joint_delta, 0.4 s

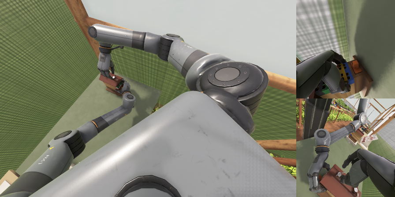R joints 61 33 -54 69 103 -89 -86, 572 -68 210, 0 0 -100, -61 79 0, 12, tips 17 27 124, 25 66 125, 6 44 75, -13 40 66. L joints 41 9 -93 60 -36 -59 46, 561 -82 57, 77 44 -46, -51 86 -1, 50, tips 6 -12 122, 26 -77 125, 6 -80 124, -15 -79 121. Torso joints 795. Base. Camera 98 -33 727, 35 -24 -91, -57 -83 0

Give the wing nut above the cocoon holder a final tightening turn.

R496489495477489507483495t500503500i500497500m500500500r500500499 L500497499491512510491485t507461491i498519496m500511498r501506499 B500500500
